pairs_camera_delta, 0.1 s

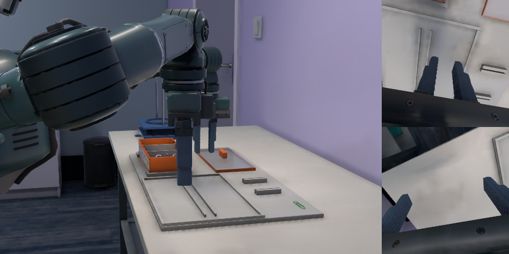R -11 61 774, 0 98 18, -4 -18 98, 110. L 32 49 1188, -1 98 18, 98 -3 19, 23. Base. Camera 1157, 0 -98 -18

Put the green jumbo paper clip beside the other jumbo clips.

R: rotation rx=+0.1 ry=+0.0 rz=+0.0 | L: position x=+40 y=+9 z=-33 rotation rx=-0.3 ry=-0.8 rz=-0.5 | base forward=+0 left=+0 turn_left=+0.0
